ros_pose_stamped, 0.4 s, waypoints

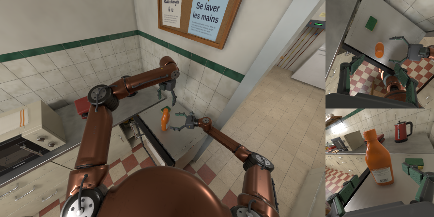R 625 -8 141, 22 91 -34, 97 -23 0, 138. L 641 56 356, 0 0 -100, -48 -88 0, 105. Camera 79 10 902, 66 9 -75, 13 -99 0
right_pose: {position: {x: 0.6249, y: -0.0076, z: 0.1411}, orientation: {x: -0.644, y: -0.507, z: -0.449, w: 0.356}}
right_gripper: {position: 0.1378}
left_pose: {position: {x: 0.6410, y: 0.0563, z: 0.3556}, orientation: {x: 0.969, y: -0.249, z: 0.001, w: 0.001}}
left_gripper: {position: 0.1047}

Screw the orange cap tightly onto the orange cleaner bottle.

finished: true
